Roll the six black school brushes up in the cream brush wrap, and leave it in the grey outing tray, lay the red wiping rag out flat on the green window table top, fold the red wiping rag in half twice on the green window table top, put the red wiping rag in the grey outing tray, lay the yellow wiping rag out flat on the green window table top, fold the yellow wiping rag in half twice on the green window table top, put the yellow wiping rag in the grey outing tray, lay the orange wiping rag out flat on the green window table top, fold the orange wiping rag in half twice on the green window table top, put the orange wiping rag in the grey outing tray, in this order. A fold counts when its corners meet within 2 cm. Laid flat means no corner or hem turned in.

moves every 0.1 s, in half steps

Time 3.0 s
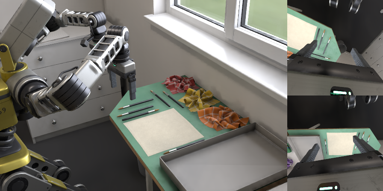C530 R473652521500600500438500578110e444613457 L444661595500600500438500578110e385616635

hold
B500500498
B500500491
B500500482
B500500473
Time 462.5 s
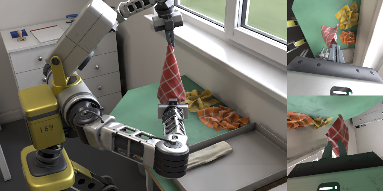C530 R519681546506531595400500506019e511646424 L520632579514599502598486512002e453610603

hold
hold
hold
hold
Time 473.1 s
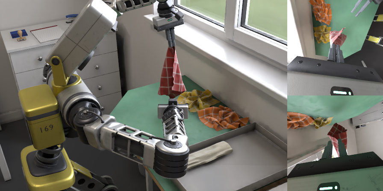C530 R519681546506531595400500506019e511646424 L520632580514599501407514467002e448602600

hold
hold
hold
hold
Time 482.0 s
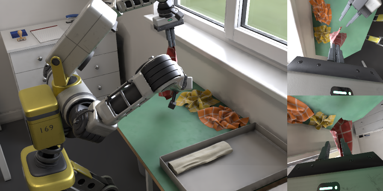C530 R524669562506554584400500507034e506601457 L520632580514599501407514467002e448602600

R486506504500504500500
R490508509
R496508511
R500508513
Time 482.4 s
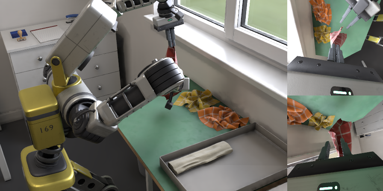C530 R522670564508554584400500509034e508603457 L520632580514599501407514467002e448602600

R502508513
R503512516
R502514520
R501514522
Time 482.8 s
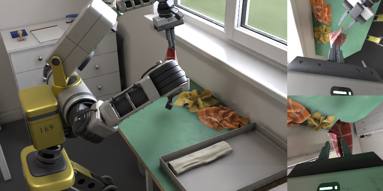C530 R523673568508554584400500509034e511606459 L520632580514599501407514467002e448602600

R503514522
R502512518
R502510513
hold
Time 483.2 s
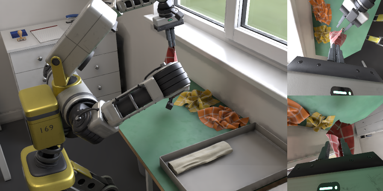C530 R523675571508554584400500509034e514609463 L520632580514599501407514467002e448602600

hold
R500500500
hold
hold
R496500501500502500493
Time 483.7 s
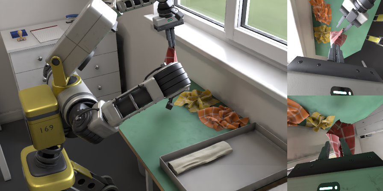C530 R523675572508554584400500509034e514610463 L520632580514599501407514467002e448602600

R494498500500502500486
R492498499
R492498499500500500493
R492500499
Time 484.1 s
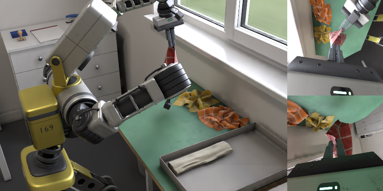C530 R521675571508554584400500510013e514610463 L520632580514599501407514467002e448602600

R494500500
hold
R498500499
R500500500500500500487
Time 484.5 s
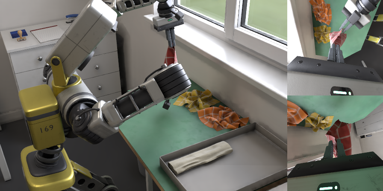C530 R521675571508554584400500510002e514610462 L520632580514599501407514467002e448602600

R500500500
hold
hold
hold
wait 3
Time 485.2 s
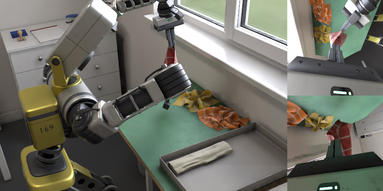C530 R521675571508554584400500510002e514610462 L520632580514599501407514467002e448602600

hold
hold
R500498500 L500498500502506501500
R501496498 L498496499502512501500
R499494497 L498494499502516501500
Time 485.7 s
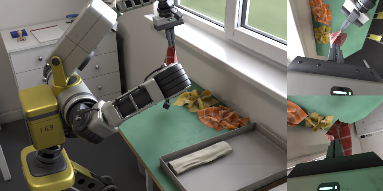C530 R521675571508554584400500510002e514610462 L520631580514599501405514472002e448602600

R498494499 L498494499504518501500
R498492499 L499494497504520501500
R499494497 L499494497504522501500
R497494497 L497494497501522503500
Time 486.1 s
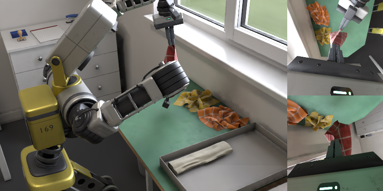C530 R520673571508554584400500510002e513608462 L520630580513599502402513487002e449602599

R495494496 L495494496501524503500e499494496
R496494494497498501500 L495494496504526501500
R496492494 L495494496504526501500
R496494494 L495494496504526501500
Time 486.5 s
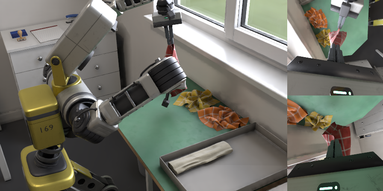C530 R519672570507555583400500509002e511605462 L519629579512599501401512506002e448601599

R496494492498500499500 L494494498504528501500
R497494490496498499500 L492496497504530501500
R494492492494496498500 L490496499503530503500
R497494490494496500500 L490496499503530503500
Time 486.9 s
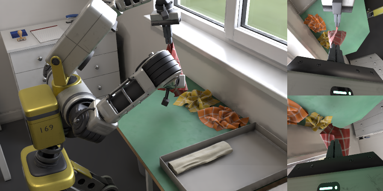C530 R518670568506558582400501507002e507601462 L517628579511599501404510528002e448602599

R498494489494498500500 L492496499504532501500
R496492486494498498500e475474504 L492496499504532501500
R494492485492496497500e479480499 L489496501501532503500
R494492485492494499500e482486496 L487498500501534503500
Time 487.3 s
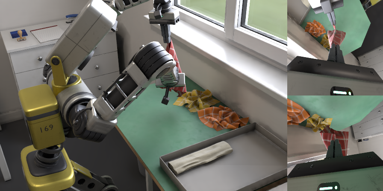C530 R518669565505561579400503504002e502595463 L515627579510600501414508550002e448602601

R497492484490496499500e486490493 L487498500504534501500
R497492484490496499500e489490490 L487498500504534501500
R498492482490496499500e488490492 L487498500503534503500
R498492482488494498500e488492492 L487502502503536503500
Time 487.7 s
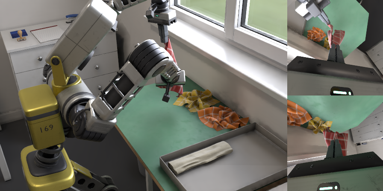C530 R517667561503567574400504501002e499593462 L512627579509600501429506570002e447602602

R498492482488494498500e488492492 L487502502503536503500
R498492482488494498500e488492492 L487500502504536501500
R498492480488494498500e487492494 L487502502502536501500
R496490480488494498500e487492494 L485502501501536503500e487494508
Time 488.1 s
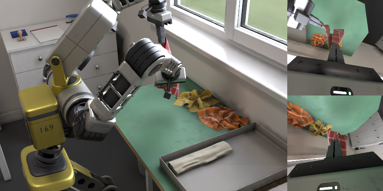C530 R517665557501573568400505496002e496591460 L509627579508600500451504587002e446603605

R496490482488494498500e487492494 L485502501503536503500e484488505
R496490482486492497500e489492496 L485502501503536503500e485492507
R496492480486492497500 L485504501502536501500
R498490480486492497500 L484506503501536503500
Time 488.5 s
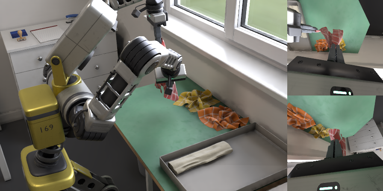C530 R516663553499580561401506490002e494589459 L506628579507600501475501597002e443602607

R496490480486492497500e491496495 L485506501501536503500e489500509
R496490480486492497500e494498494 L485508501501536503500e484492505
R496488480486494497500e494498494 L485508501502534501500
R498488480486494497500e495498496 L485508501502534501500
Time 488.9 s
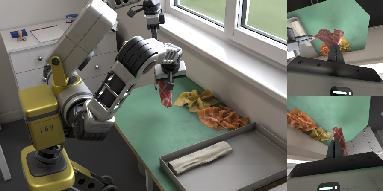C530 R515661549498585552401507484002e492588457 L503630579505600500501500600002e440602609

R498490482486492497500e497498497 L485508501501536503500
R496490482486492497500e499498497 L485510501501536503500
R496488482486492497500e499500497 L485512501501534503500
R496488482486492497500 L485512499501532503500
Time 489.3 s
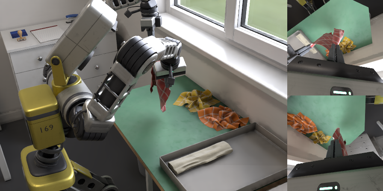C530 R514658545497590543403507478002e491588457 L500632580504600500527499596002e439603612

R498488482486492497500e500500500 L485512499501532503500e490502509
R497488484484494497500e504502501 L485512499502532501500e485494507
R495490484485494499500e504502501 L485512499502532501500e487498508
R497490484486492497500e503500503 L487514500499532502500e494506511
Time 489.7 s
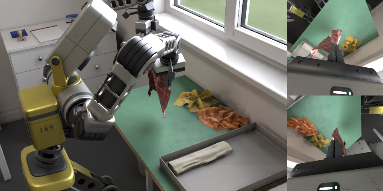C530 R514656541497594533404506473002e491588457 L496635579503600500549498587002e437603614

R497488484486492497500e503500503 L490514499499530502500
R496490486486494497500e503502503 L488514498501528503500
R496490486488494498500e502502505 L488514498502528501500
R496490486488494498500e504502506 L488516498500528500500
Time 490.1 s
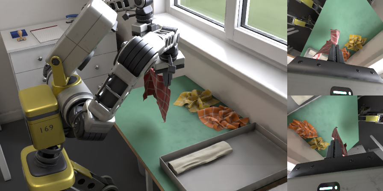C530 R513653538497597524406505467002e492588457 L494638579502600500566498575002e436605616

R496490488488494498500e504502506 L490516499499526502500
R497490490488494498500e506502506 L490516499499526502500
R497490490488494498500e506502508 L491514497499524502500
R497492490488494498500e506502506 L491514497500522500500
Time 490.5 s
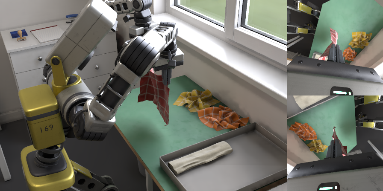C530 R512651536498599515407504463002e493589458 L492641579501600500579499561002e435608619

R497494490490494499500e506504506 L491516497502522501500
R496494492490494499500e507504504 L492514497499520502500
R496492492492494499500 L492514497499518502500
R496494492492496499500e507504504 L492514497500516500500
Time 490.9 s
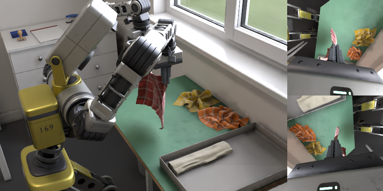C530 R512650534498600508409502459002e494589460 L490644578500600500587500549002e435610620

R496496492492496499500 L493514496500514500500
R498498495492496497500e509506505 L495512496
R498498495494496498500 L496512499500504500500
R498498495494498498500 L496512499
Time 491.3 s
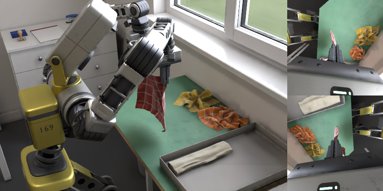C530 R511649532500600503410501457002e496590460 L489647577500600500590500545002e435611621

R499498497496498499500 L496510499
R499500497496498501500 L496510499
R499502497496498501500 L498510499
R499504497 L499508497
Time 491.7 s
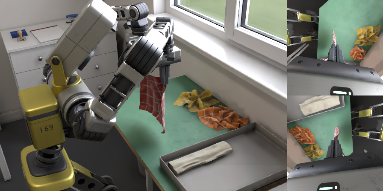C530 R511649532500600500410500455002e495590462 L489649577500600500590500545002e435612622

R500504500 L498506499
hold
L500502500
hold
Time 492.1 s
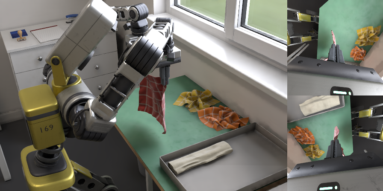C530 R511650532500600500410500455002e495590462 L488650577500600500589500545002e435612623

hold
hold
hold
hold
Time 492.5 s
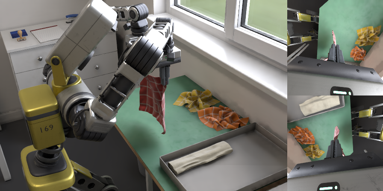C530 R511650532500600500410500455002e495590462 L488650577500600500590500545002e435612622

hold
hold
hold
hold
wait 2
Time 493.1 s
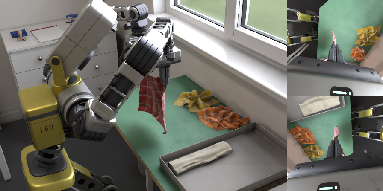C530 R511650532500600500410500455002e495590462 L488650577500600500590500545002e435612622

R499502496 L499502502
R500504494 L497504503
R501508492e511510491 L495508502
R501510492e517514489 L495510502
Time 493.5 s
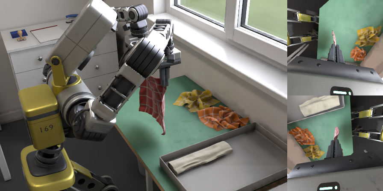C530 R511651531500600500410500455002e496591460 L488651577500600500590500545002e434613623

R503514492e517516489 L497514501
R502516494e515514493 L497516501
R501518496 L499518502
R503520497 L502520501
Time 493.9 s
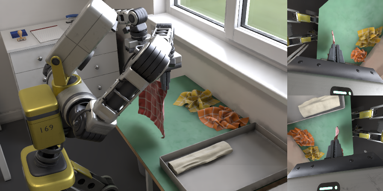C530 R511654530500600500410500455002e499594459 L487654578501600500590500545002e434614624

R508524501 L508524503
R516528508 L518528508
R545534524 L545534522
R572542535 L572542535e533520490
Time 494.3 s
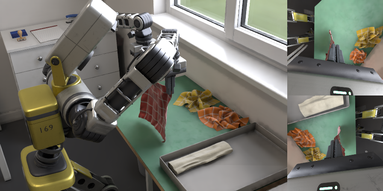C530 R518661533500600500410500455002e502596461 L494661581500600500590500545002e437618625

R587554542 L586552544e541524486
R587560542 L585558542e543530485
R581562540 L579562540e544536483
R576564537e536556548 L576564537e543536481
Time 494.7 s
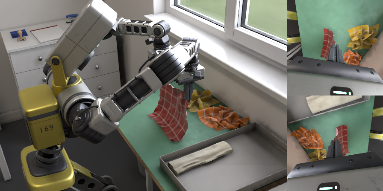C530 R536674541499600499410499455002e510605474 L512673590500600500589501545002e446624621

R569562534e536562542 L569564534
R560560529e531558540 L562560530
R549554525 L550554526
R538544519 L538544519
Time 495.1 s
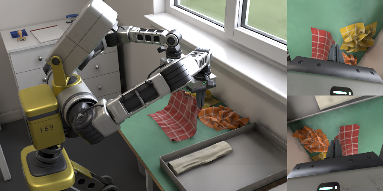C530 R547686547500600500410499455002e517617483 L524686596500600500590500545002e454631617

R521526512 L522526510
hold
L500500500
hold
